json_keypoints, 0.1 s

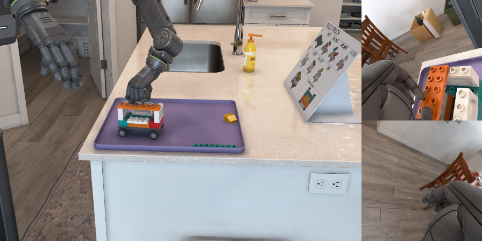R 576 -80 339, 0 0 -100, 100 0 0, 81, tips 13 -10 103, 18 89 104, 3 90 105, -11 90 102, -24 88 86. L 357 335 107, 0 0 -100, 24 97 0, 5, tips 14 -27 93, 14 -52 95, 6 -36 63, -8 -34 56, -18 -33 50. Base. Camera 1247 -535 588, -59 70 -40, 76 64 1
{"right": {"points": [576.3, -80.0, 458.8, 525.7, -80.3, 338.9, 626.3, -80.3, 338.7], "thumb": [12.6, -10.4, 103.3], "index": [17.7, 89.0, 104.3], "middle": [3.3, 89.6, 105.3], "ring": [-10.5, 89.9, 102.2], "little": [-23.7, 87.8, 85.8]}, "left": {"points": [357.3, 334.8, 226.8, 360.0, 346.9, 106.9, 354.0, 322.9, 106.8], "thumb": [14.4, -26.8, 93.2], "index": [14.3, -52.2, 94.9], "middle": [5.5, -36.2, 62.7], "ring": [-8.2, -33.8, 55.7], "little": [-18.1, -32.7, 50.2]}, "base": [0.0, 0.0, 0.000]}

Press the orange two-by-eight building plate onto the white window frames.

{"right": {"points": [575.8, -81.4, 458.6, 525.2, -81.6, 338.7, 625.8, -81.6, 338.5]}, "left": {"points": [357.0, 333.5, 228.4, 359.6, 345.3, 108.4, 353.9, 322.2, 108.4], "thumb": [14.3, -27.4, 90.6], "index": [14.3, -51.2, 91.8], "middle": [5.5, -36.2, 62.8], "ring": [-8.3, -33.9, 56.1], "little": [-17.9, -32.7, 50.2]}, "base": [0.0, -0.2, 0.000]}
